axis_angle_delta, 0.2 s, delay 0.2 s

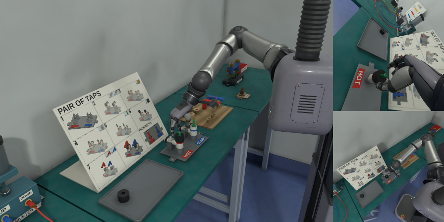R 426 -61 99, 2 -2 -100, 73 68 0, 30, tips 12 10 104, 12 69 105, 6 37 62, -9 33 55. Base. Camera 228 861 639, 23 -87 -43, -97 -25 -3

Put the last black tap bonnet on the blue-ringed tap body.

position: 2.1 5.0 2.4; rotation: 0.04 0.00 1.00 3.3; gripper: 3.0; thumb: 0.0 0.0 0.0; index: 0.0 0.0 0.0; middle: 0.0 0.0 -0.1; ring: 0.0 0.0 -0.1
base: 0.0 0.0 0.0
